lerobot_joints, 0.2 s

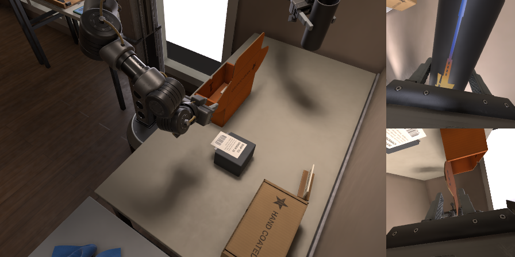R joints 67 56 -93 61 -50 63 17, 528 -372 240, 3 91 -42, -100 4 1, 34. L joints 90 25 -120 92 19 -28 84, 721 28 414, 77 -61 -18, 63 75 18, 74. Torso joints 893. Base. Camera 840 -955 884, -35 54 -76, 83 55 1
{"right_j1.pos": 67.0, "right_j2.pos": 55.5, "right_j3.pos": -92.8, "right_j4.pos": 60.9, "right_j5.pos": -49.7, "right_j6.pos": 63.2, "right_j7.pos": 16.9, "right_grip.pos": 31, "left_j1.pos": 90.1, "left_j2.pos": 25.3, "left_j3.pos": -120.4, "left_j4.pos": 92.3, "left_j5.pos": 19.4, "left_j6.pos": -28.1, "left_j7.pos": 83.9, "left_grip.pos": 67, "t1.pos": 892.9, "forward.pos": 0.0, "left.pos": 0.0, "turn_left.pos": 0.0}

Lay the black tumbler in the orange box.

{"right_j1.pos": 66.9, "right_j2.pos": 55.5, "right_j3.pos": -92.8, "right_j4.pos": 60.9, "right_j5.pos": -49.6, "right_j6.pos": 63.2, "right_j7.pos": 16.9, "right_grip.pos": 31, "left_j1.pos": 94.6, "left_j2.pos": 24.3, "left_j3.pos": -119.1, "left_j4.pos": 97.7, "left_j5.pos": 13.5, "left_j6.pos": -26.3, "left_j7.pos": 84.3, "left_grip.pos": 62, "t1.pos": 893.5, "forward.pos": 0.0, "left.pos": 0.0, "turn_left.pos": 0.0}
